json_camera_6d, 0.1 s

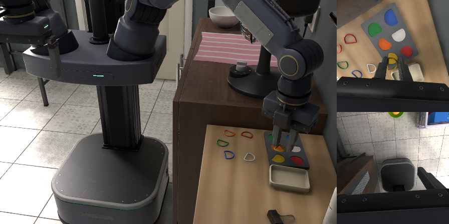R -313 -96 773, 0 84 54, -98 -9 15, 110. L 274 76 801, 5 81 58, 74 36 -56, 24. Camera 547, 0 -84 -54
{"right": {"position": [-0.313, -0.096, 0.773], "rotation": [-0.175, 0.534, -0.827, -0.984, -0.092, 0.149], "gripper": 0.110}, "left": {"position": [0.274, 0.076, 0.801], "rotation": [0.668, -0.461, 0.584, 0.743, 0.360, -0.565], "gripper": 0.024}}

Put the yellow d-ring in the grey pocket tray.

{"right": {"position": [-0.313, -0.096, 0.773], "rotation": [-0.175, 0.533, -0.828, -0.984, -0.091, 0.150], "gripper": 0.110}, "left": {"position": [0.274, 0.087, 0.807], "rotation": [0.668, -0.456, 0.588, 0.743, 0.356, -0.567], "gripper": 0.000}}
